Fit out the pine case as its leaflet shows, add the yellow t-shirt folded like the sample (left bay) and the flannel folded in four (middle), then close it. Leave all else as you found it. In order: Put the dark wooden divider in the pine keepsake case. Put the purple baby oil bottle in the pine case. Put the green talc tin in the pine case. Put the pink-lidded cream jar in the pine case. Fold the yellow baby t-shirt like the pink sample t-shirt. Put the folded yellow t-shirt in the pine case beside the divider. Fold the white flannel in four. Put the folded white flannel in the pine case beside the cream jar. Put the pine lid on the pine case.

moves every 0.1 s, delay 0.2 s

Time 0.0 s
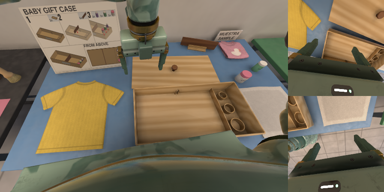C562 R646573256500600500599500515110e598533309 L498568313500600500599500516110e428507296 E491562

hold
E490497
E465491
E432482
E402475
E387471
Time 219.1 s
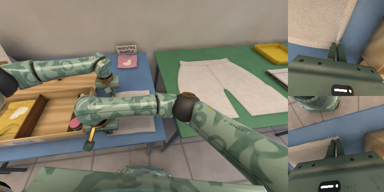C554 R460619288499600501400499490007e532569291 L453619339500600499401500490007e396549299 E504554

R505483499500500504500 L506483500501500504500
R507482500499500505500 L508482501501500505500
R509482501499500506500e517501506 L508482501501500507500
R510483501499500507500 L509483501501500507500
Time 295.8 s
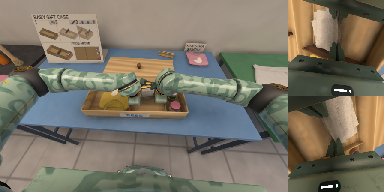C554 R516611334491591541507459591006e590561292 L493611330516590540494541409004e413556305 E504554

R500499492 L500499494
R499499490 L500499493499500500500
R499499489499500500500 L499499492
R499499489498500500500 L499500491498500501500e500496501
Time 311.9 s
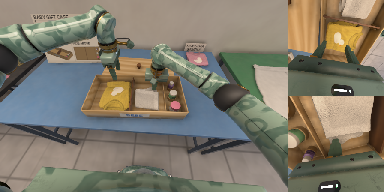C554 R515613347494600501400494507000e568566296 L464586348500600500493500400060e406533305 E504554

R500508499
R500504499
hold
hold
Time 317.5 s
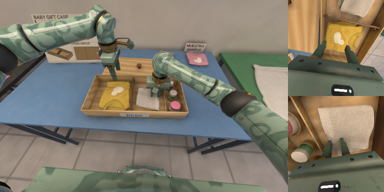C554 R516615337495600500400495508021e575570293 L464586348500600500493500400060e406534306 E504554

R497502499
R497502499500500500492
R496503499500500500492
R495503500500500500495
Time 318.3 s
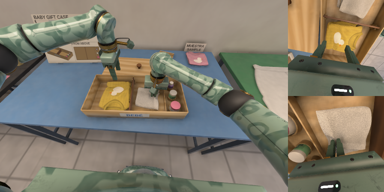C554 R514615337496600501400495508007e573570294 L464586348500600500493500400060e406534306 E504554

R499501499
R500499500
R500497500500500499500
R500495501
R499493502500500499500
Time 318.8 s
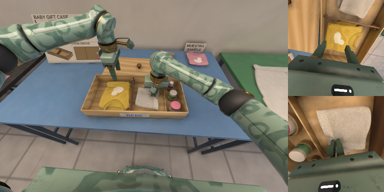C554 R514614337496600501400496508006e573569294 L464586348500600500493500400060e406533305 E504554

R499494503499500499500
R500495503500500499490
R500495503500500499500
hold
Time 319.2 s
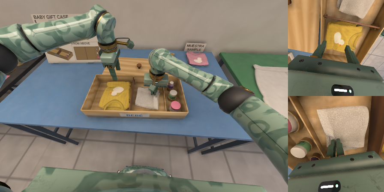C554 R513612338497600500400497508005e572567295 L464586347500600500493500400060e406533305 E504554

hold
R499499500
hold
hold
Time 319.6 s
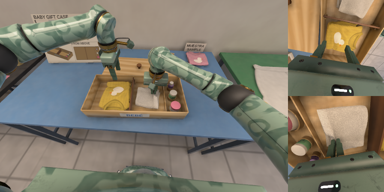C554 R513611339498600500400498508005e572566296 L464586348500600500493500400060e406533305 E504554

R501499498
R502499497
R502499496
R502499495
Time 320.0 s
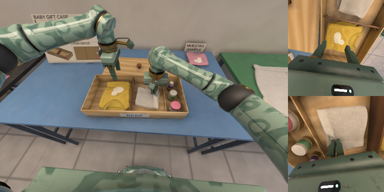C554 R513610338498600500400498508005e572566296 L464586347500600500493500400060e406533305 E504554

R503498494
R504498494
R503499494
R503500493
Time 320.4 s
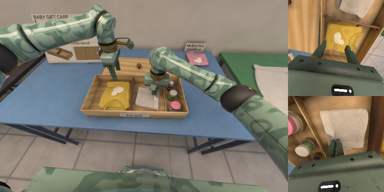C554 R515610336498600500400498508005e574566295 L464586347500600500493500400060e406533305 E504554

R503501493
R503502494
R502502494
R502501495
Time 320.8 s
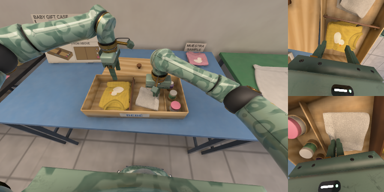C554 R516610334498600500400498508005e576566295 L464586348500600500493500400060e406533305 E504554

R502501496
R502500497
R501500498
hold
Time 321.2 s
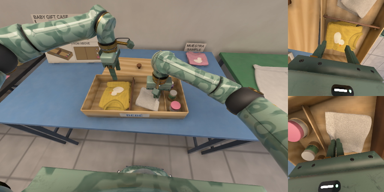C554 R517611332498600500400498508005e578567294 L464586348500600500493500400060e406533305 E504554

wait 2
R500502500
R500504500
R500505499
R500504499500500500510
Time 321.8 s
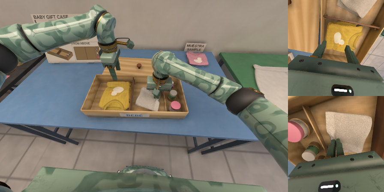C554 R517612332498600500400498508005e578567294 L464586348500600500493500400060e406533305 E504554

R501503499
R501502499500500500510
R501499499
R500497499500500500504
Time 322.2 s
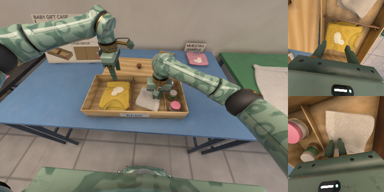C554 R517613332498600500400498508015e578568293 L464586348500600500493500400060e406533305 E504554

R497492501500500499500
R494487502500500498504
R490487503
R489490504
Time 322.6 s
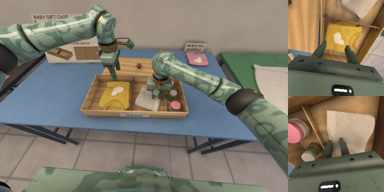C554 R517612332499600500400499508024e578567294 L464586347500600500493500400060e406533305 E504554

R491494504
R494497502
R497499501
hold
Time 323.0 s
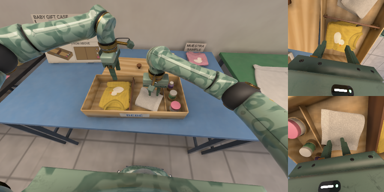C554 R513608334500600500400500508028e573563296 L464586348500600500493500400060e406533305 E504554

hold
hold
R500501499
R500503500
R500505500
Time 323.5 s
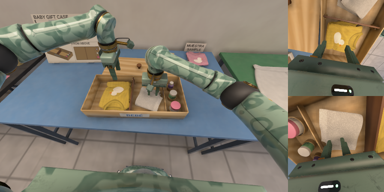C554 R512608334500600500400500508028e573563297 L464586347500600500493500400060e406533305 E504554

R500507500
R499509500
R499510500e496510496
R499509500
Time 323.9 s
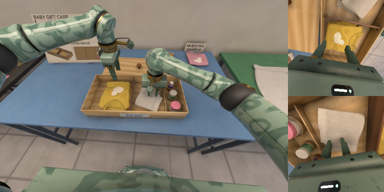C554 R512610334500600500400500508028e572565296 L464586348500600500493500400060e406533305 E504554

R499508500
R500506500
R500505500
hold
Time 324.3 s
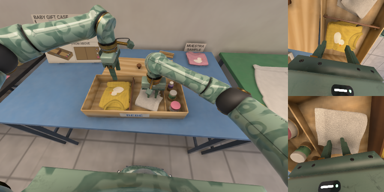C554 R511614335500600500400500508028e571568295 L464587348500600500493500400060e406534305 E504554

hold
hold
R500503499500500500495
R499502499
R499502500500500500495
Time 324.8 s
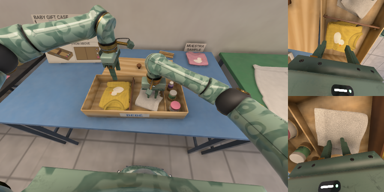C554 R511615335500600500400500508028e571569295 L464587348500600500493500400060e406534306 E504554

R498503500
R498503499500500500494
R498502499
R498502499500500500493
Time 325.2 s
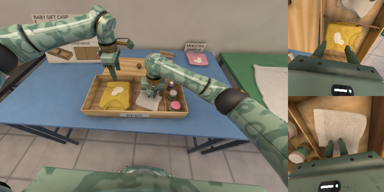C554 R511615335500600500400500507015e570569295 L464587348500600500493500400060e406534306 E504554

R497502499500500500493
R497502499
hold
hold
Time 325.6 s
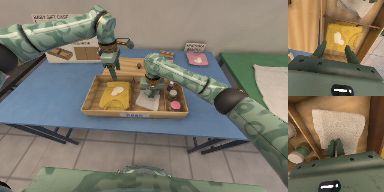C554 R510615335501600501400501507007e569569295 L464587348500600500493500400060e406534305 E504554

hold
R499501499
R499500500
R499498500499499501500
R499496500
R499494501500499500500
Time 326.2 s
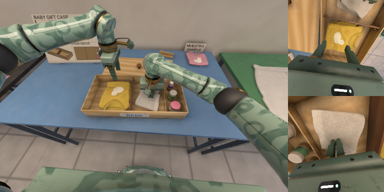C554 R510615335501600500400500507007e569568295 L464587348500600500493500400060e406534305 E504554

R499493501501498500495
R499493503500497500500
R499494504500496500500
R498495505500496500500
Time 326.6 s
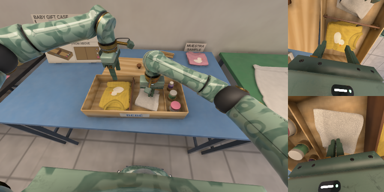C554 R509612335500600500400500505004e569567296 L464586348500600500493500400060e406534305 E504554

R498496505500496500500
R498497505500495500500
R498499506501495500500
R498501506501495500500
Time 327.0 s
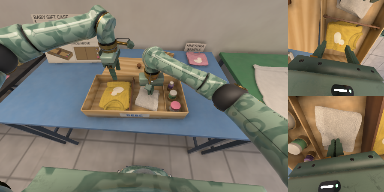C554 R509610338500600500400500498004e567566297 L464586348500600500493500400060e406534305 E504554

R498501505500495500500
R499501503
R499500502501498500500
hold
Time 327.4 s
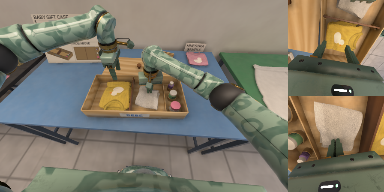C554 R508611340500600500400500491004e565566297 L464587348500600500493500400060e406534305 E504554

R500500500500499500500
R500500499
hold
hold
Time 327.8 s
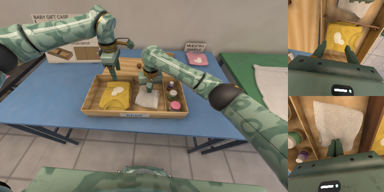C554 R508611341500600500401500490004e564566297 L464587348500600500493500400060e406534305 E504554

hold
R500502501500499500500
R499505503500498500500
R499506502
R499505501500500500510
R500503500500500500500
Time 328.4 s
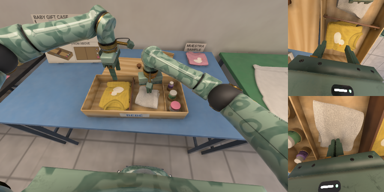C554 R507612341500600500401500489004e563566297 L464587348500600500493500400060e406534305 E504554

R501501500500500500511
R501499500
R500498499
R500493499
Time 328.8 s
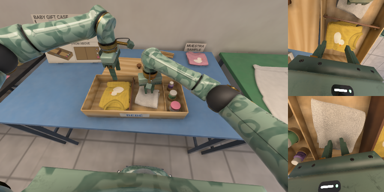C554 R507614342500600500401500488024e563567297 L464587348500600500493500400060e406534305 E504554

R501489500
R501492500
hold
hold
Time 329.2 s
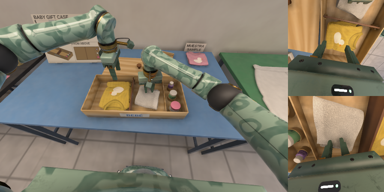C554 R508611342500600500401500489024e563565297 L464587348500600500493500400060e406534305 E504554

R500495500500500500503
R500489499500501500504
R501483499500502500500
R501478499500502500500
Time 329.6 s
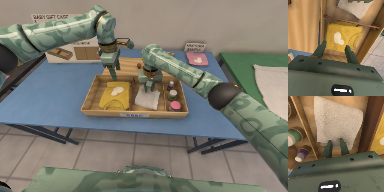C554 R508610342500600500401500489028e563565297 L464587348500600500493500400060e406534305 E504554

R503474499500503500500
R506473498500504500507
R514476496500507500500
R522482494500509500503
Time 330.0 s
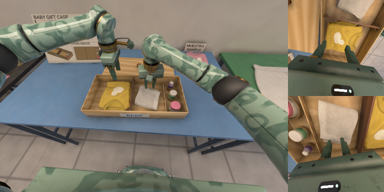C554 R508601342500600500400500492028e565559299 L464587348500600500493500400060e406534305 E504554

R524486494500509500500
R521488494499508500500
R516491496499506500500
R511494497499504499500
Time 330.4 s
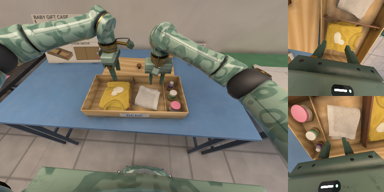C554 R516592340500600501400500504038e574553300 L464587348500600500493500400060e406534305 E504554

R506496498
R501498499500501500503
hold
hold
